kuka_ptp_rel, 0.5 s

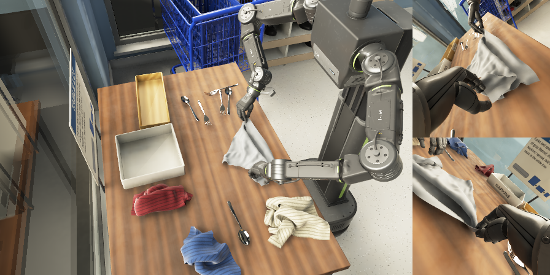R joints 63 48 -113 122 7 -52 92, 386 -92 842, -3 13 -99, 94 34 2, 0, tips 12 40 103, 19 44 106, 4 42 107, -11 39 102, -23 40 92. L joints 58 64 -93 98 107 -34 -61, 432 231 845, 0 -2 -100, -27 96 -2, 26, tips 13 -20 104, 17 -58 106, 3 -59 105, -10 -59 102, -24 -61 92. Torso joints 797. Base. Camera 789 919 1906, -14 -66 -74, -97 24 -3

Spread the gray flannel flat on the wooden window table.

R: PTP_REL {A1 0.09, A2 0.04, A3 0.01, A4 0.13, A5 0.10, A6 -0.07, A7 -0.04}
L: PTP_REL {A1 -1.09, A2 -2.54, A3 -1.90, A4 -3.66, A5 2.43, A6 2.34, A7 -3.59}
L: GRIP(25.7)
